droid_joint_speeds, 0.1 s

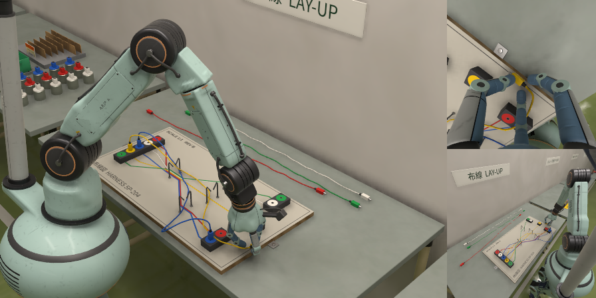R joints 57 30 120 39 26 82, 264 -354 24, 20 2 -98, -97 -11 -20, 25, tips 0 -21 146, 18 10 146, -18 10 146. Torso joints 291. Base. Camera -582 -1177 1044, 57 63 -52, 73 -68 -1

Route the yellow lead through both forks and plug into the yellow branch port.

[-0.04, 0.08, -0.06, 0.02, -0.02, 0.02, 0.82, 0.000, 0.000, 0.000, 0.000, 0.000, 0.000, 0.000, 0.000, 0.000, 0.000, 0.000, 0.000, 0.00]
